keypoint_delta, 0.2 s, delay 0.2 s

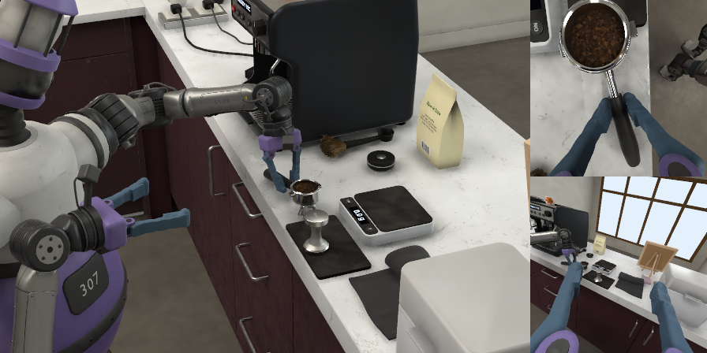R -181 744 1174, 77 8 63, 63 3 -77, 100. L 25 1034 1700, 14 96 -26, -88 0 -48, 15. Camera 1067, -1 51 86, 100 2 0

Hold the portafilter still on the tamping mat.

R518534530496505498489510519 L475498480533501516500501511
